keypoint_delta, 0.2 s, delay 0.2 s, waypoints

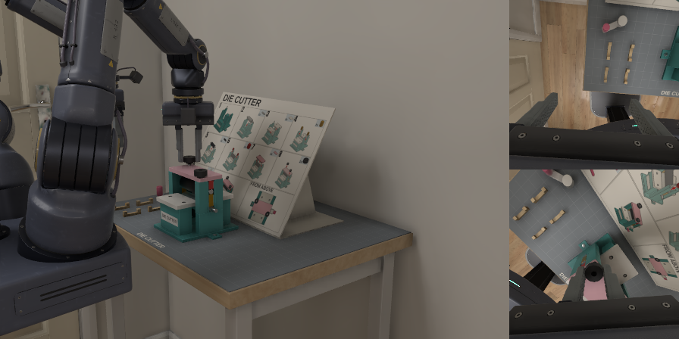R -144 271 1258, 0 100 -1, 100 0 10, 27. L -352 252 1364, 0 100 -1, 61 -1 -79, 110. Base. Camera 422, 0 23 97, 100 -1 0

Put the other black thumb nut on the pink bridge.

R500501500522500533475499467 L500499500500501499500501500 B500501500
